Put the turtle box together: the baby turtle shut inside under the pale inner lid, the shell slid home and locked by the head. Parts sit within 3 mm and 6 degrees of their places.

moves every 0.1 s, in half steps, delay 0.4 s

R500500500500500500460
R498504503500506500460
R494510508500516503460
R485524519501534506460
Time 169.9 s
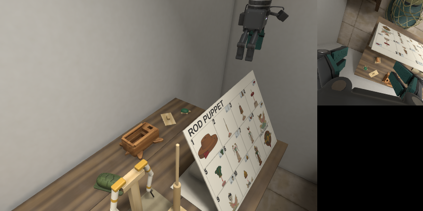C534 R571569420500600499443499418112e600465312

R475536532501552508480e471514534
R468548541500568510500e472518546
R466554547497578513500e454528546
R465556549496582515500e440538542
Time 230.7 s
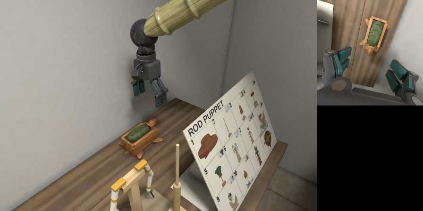C534 R484603410501600500427501568100e584492371

done
